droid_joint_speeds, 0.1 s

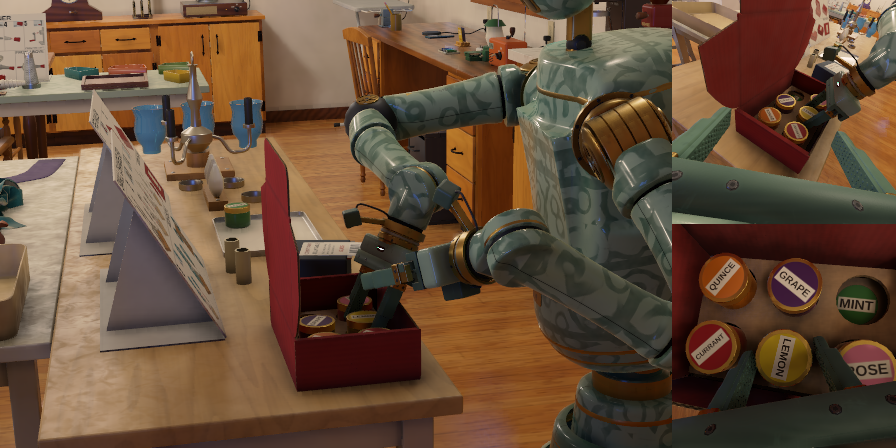R joints 94 3 -102 108 77 -91 -69, 435 96 46, 42 23 -88, 48 -88 1, 62. L joints -13 42 40 134 -97 80 -64, 391 295 184, 55 -75 -36, -81 -59 -1, 110. Torso joints 251. Base. Camera 513 1667 630, -2 -96 -27, -100 3 -3

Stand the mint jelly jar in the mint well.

[0.14, 0.01, 0.15, 0.07, 0.25, -0.14, 0.01, 0.43, 0.00, 0.00, 0.00, 0.00, 0.00, 0.00, 0.00, 0.00, -0.001, 0.000, 0.000, 0.00]
